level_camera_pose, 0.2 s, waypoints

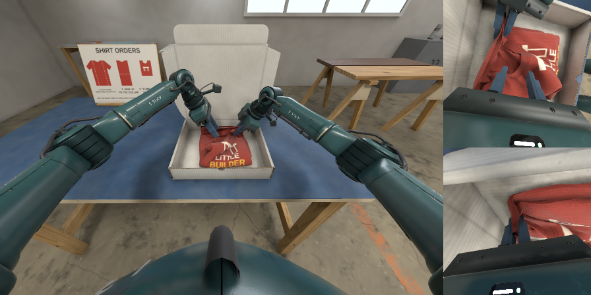R 65 380 525, -48 85 23, 1 26 -96, 7. L -24 336 471, 48 88 -1, 0 -1 -100, 40. Base. Head 0 42. Camera 424, 0 67 74, 100 0 0
R516595381452585523501526404007 L494584368548588499500499400040 B500500500 E500500

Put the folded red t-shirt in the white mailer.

R516595381452585523501526404004 L494585368547588499500499400040
